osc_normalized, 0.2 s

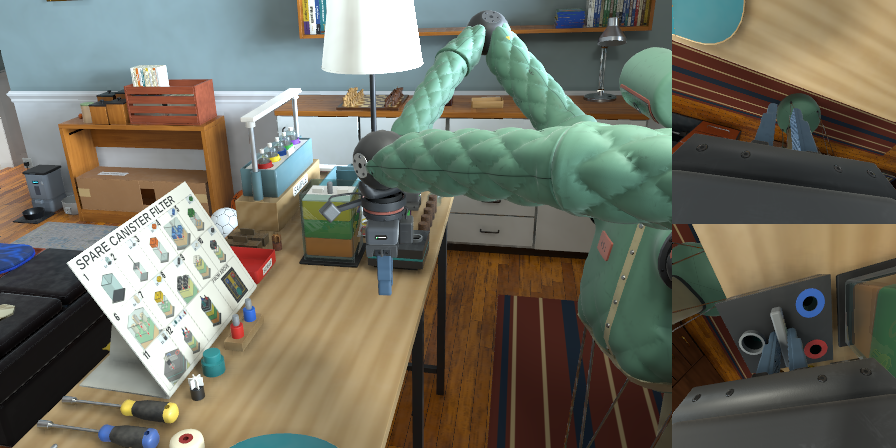R 535 -343 79, 0 0 -100, 94 -33 0, 12. L 638 182 231, 0 0 -100, -21 -98 0, 21. Base. Camera 755 1066 717, -4 -92 -39, -100 7 -5

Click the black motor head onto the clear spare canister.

[-0.005, 0.004, 0.185, 0.000, 0.000, 0.000, 1.00, 0.000, 0.000, 0.000, 0.000, 0.000, 0.000, 0.62, 0.000, 0.000, 0.000]
